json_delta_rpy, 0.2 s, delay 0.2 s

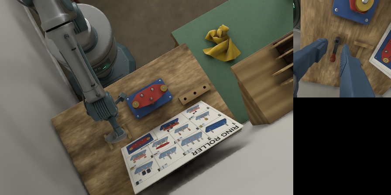R 481 -40 92, 0 1 -100, 100 -2 0, 34. Camera 633 25 1033, -15 9 -98, 52 85 0

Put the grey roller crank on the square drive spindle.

{"arm": {"position": {"x": -0.3, "y": 0.0, "z": -0.4}}}
